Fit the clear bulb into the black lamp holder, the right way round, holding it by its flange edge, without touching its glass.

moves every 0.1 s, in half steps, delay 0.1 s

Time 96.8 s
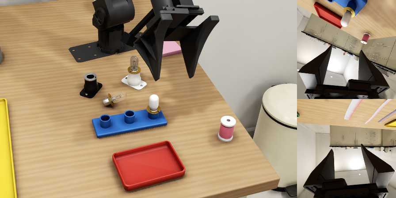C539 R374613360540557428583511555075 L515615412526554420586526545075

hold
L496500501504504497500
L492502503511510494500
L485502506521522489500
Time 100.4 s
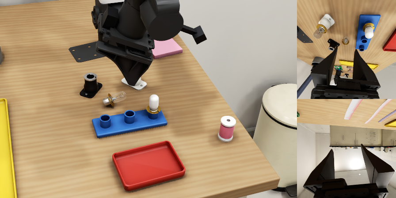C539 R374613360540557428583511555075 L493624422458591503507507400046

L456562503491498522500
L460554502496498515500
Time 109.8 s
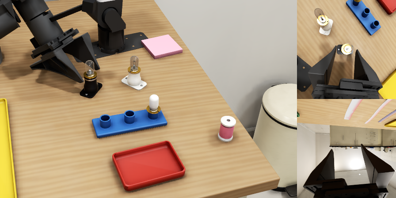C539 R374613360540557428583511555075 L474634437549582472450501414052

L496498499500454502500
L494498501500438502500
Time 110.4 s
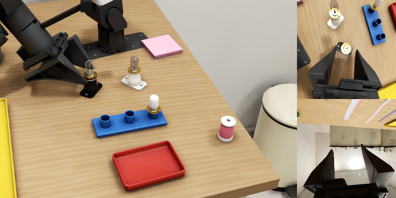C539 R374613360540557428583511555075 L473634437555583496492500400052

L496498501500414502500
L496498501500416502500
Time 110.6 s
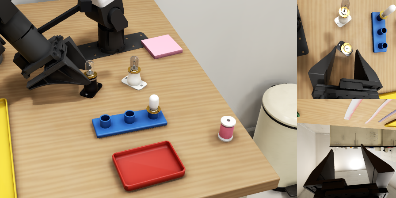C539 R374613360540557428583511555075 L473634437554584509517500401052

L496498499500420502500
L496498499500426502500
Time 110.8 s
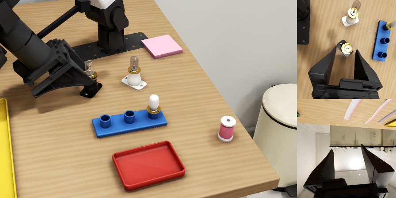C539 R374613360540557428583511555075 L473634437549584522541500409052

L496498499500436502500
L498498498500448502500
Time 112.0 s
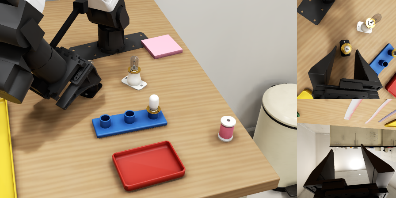C539 R374613360540557428583511555075 L473633436529586543580503440052

L500496498498500500497
L502500498
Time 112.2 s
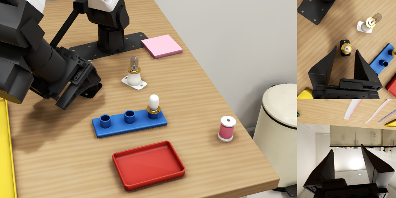C539 R374613360540557428583511555075 L473633436529586543580503440052

L502500498498500500497
hold
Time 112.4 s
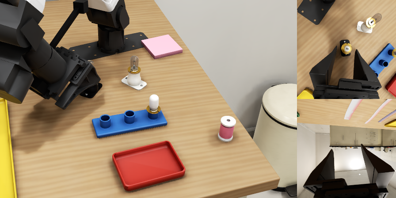C539 R374613360540557428583511555075 L473633436529586543580503440049

L502500498498500500497
hold
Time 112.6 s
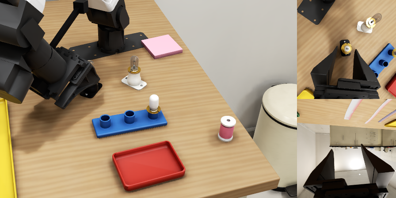C539 R374613360540557428583511555075 L473633436529586543580503440046

L502500498498500500497
hold
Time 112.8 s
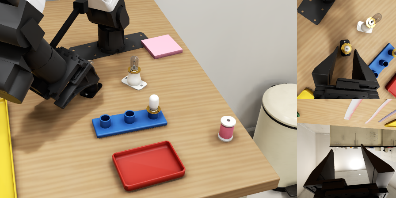C539 R374613360540557428583511555075 L473633436529586543580503440043

L502500498498500500497
hold
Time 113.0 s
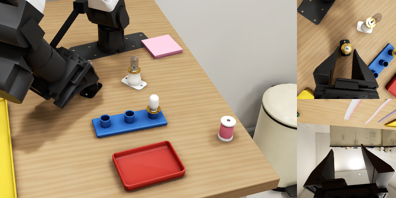C539 R374613360540557428583511555075 L473633436529586543580503440040

L502500498498500500497
hold
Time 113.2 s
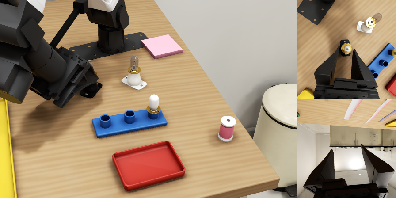C539 R374613360540557428583511555075 L473633436529586543580503440037

L502500498498500500497
hold
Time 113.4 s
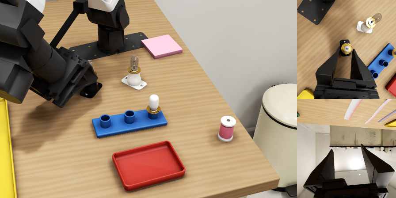C539 R374613360540557428583511555075 L473633436529586543580503440034

L502500498498500500497
hold
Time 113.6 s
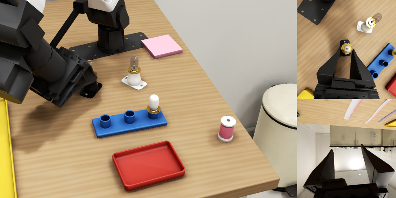C539 R374613360540557428583511555075 L473633436529586543580503440031

L502500498498500500497
hold
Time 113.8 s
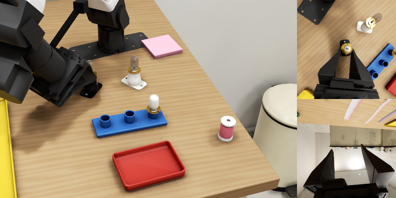C539 R374613360540557428583511555075 L473633436529586543580503440028

hold
L501502496496510501500
L501504496494524501500
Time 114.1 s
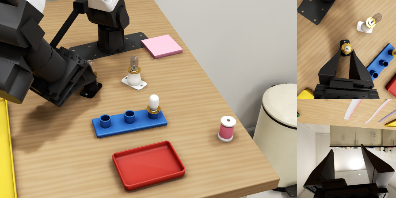C539 R374613360540557428583511555075 L472633436529586543579503439027

L502506498492542501500
L502508498492556501500
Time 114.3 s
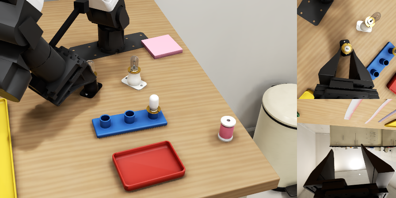C539 R374613360540557428583511555075 L472633436531586540575503434027

L502508500492568501500
L502508500494572501500
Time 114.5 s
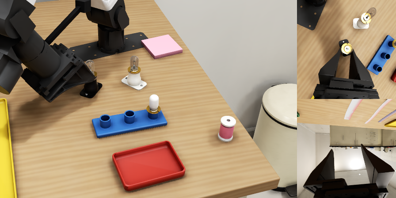C539 R374613360540557428583511555075 L472633437538587533563502422027

L502508502494574501500
L502508502496576503500
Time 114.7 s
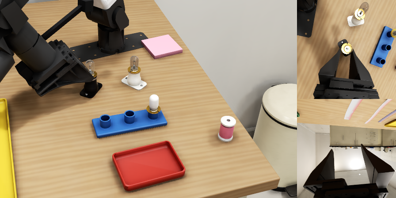C539 R374613360540557428583511555075 L473633437543587523545501411027

L502508502496576503500
L500508502498576502500
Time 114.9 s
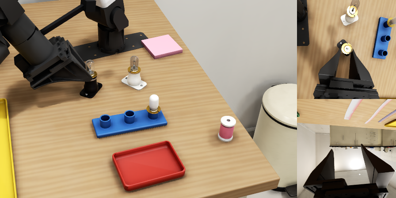C539 R374613360540557428583511555075 L473633437547587512524500403027

L500510502498574500500
L500510502498570500500
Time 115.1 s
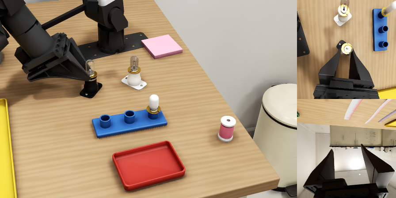C539 R374613360540557428583511555075 L473634437548588501502500400027

L500510502498564502500
L500508502500554502500
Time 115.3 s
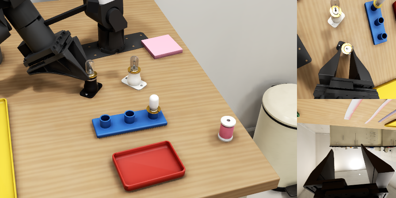C539 R374613360540557428583511555075 L473634437548587490481499402027

L500508502500540502500
L500508502500528502500
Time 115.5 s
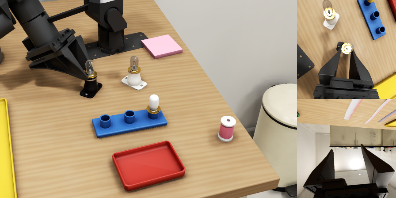C539 R374613360540557428583511555075 L473634437546587483467499406027

L500508502500518502500
hold
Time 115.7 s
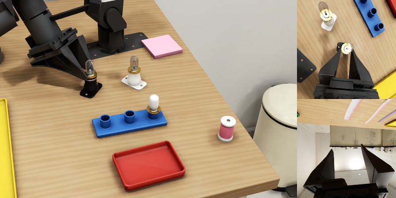C539 R374613360540557428583511555075 L473634437544587479460498408027

hold
L496510501501502504500
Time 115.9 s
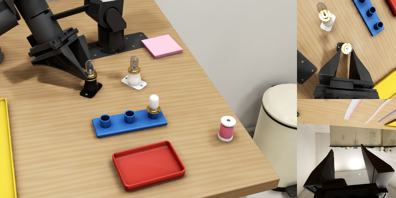C539 R374613360540557428583511555075 L473634437543587478458498409027

L492514501501504508500
L487522506504506512500
L481530509506506513500
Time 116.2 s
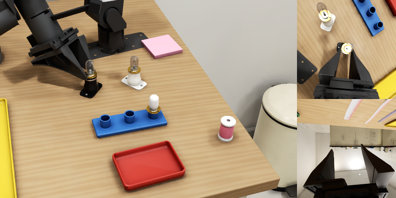C539 R374613360540557428583511555075 L473634437543588478457498410027

L476536514509506517500
L472542516511504521500
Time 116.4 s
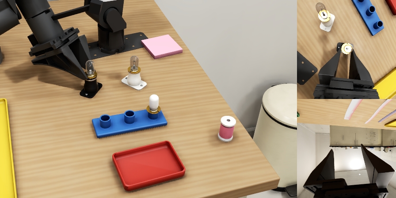C539 R374613360540557428583511555075 L473634437542588477456498410027

L469546519514502524500
L465546522516500526500
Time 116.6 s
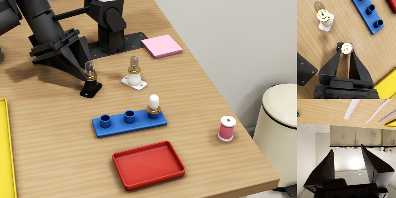C539 R374613360540557428583511555075 L472636438541588477454498411027

L461548522516496528500
L457550525517494530500
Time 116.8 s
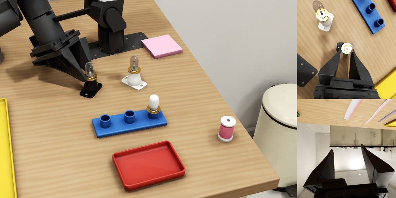C539 R374613360540557428583511555075 L472636438540588477453498412027

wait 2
L485518508506498511500
L507490495495502495500
L515480492492502489500
L515476490490502489500
L515478490
hold
L513478490492504489500
hold
L513480490492502489521
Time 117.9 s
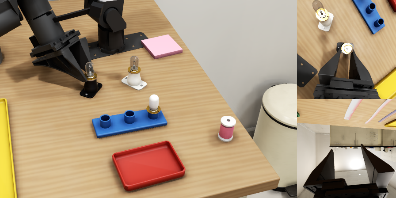C539 R374613360540557428583511555075 L473635437541588476453498412027

L509488495495502495500
L500500500498500500500
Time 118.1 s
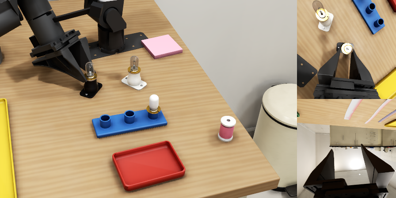C539 R374613360540557428583511555075 L473635437542587475453498412041

L498504500500500502500
L498502500
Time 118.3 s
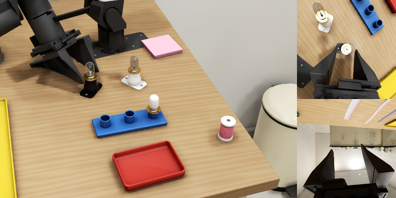C539 R374613360540557428583511555075 L473635437542587475453497412048

L498498500500500502500
L494492501498500502500
L492486501
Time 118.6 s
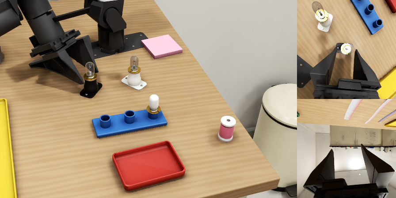C539 R374613360540557428583511555075 L473635437542587475453497412048

L488480504501500504500
L484464504
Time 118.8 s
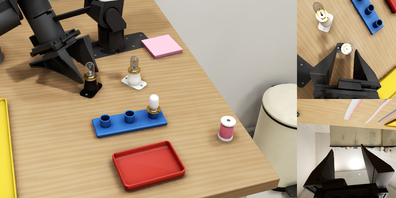C539 R374613360540557428583511555075 L473635437542587475453497412048

L481450509
L479442511
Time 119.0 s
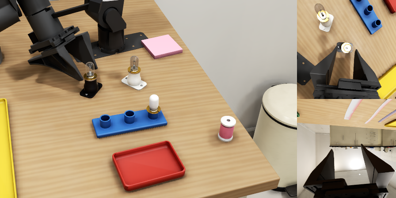C539 R374613360540557428583511555075 L472633437541588475453497412048

L480440513
L484446513500498502500
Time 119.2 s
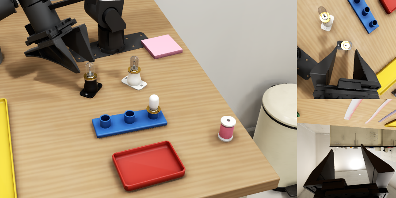C539 R374613360540557428583511555075 L471628438541588475453497412048

L485454510
L489466508
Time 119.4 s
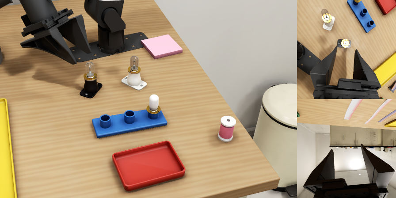C539 R374613360540557428583511555075 L469623439541588475453497412048

L491476505
L493484505
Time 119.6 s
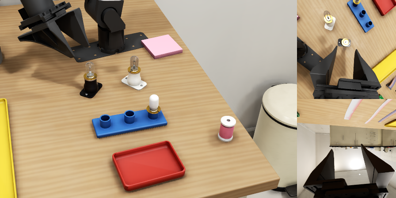C539 R374613360540557428583511555075 L469620440541588475453497412048

hold
hold
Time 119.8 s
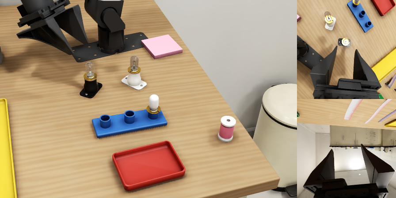C539 R374613360540557428583511555075 L468619440541588475453497412048

hold
hold
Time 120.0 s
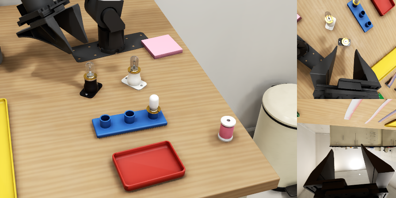C539 R374613360540557428583511555075 L468619440541588475453497412048

hold
hold
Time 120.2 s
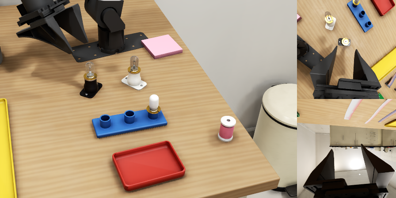C539 R374613360540557428583511555075 L468619440541588475453497412048

hold
hold
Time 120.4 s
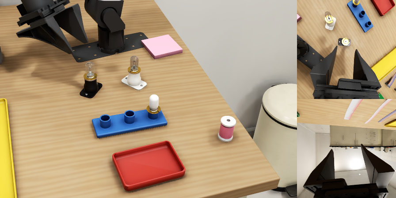C539 R374613360540557428583511555075 L468619440541588475453497412048

hold
hold
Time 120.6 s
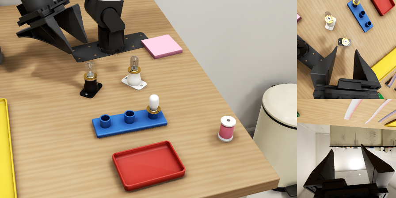C539 R374613360540557428583511555075 L468619440541588475453497412048

done
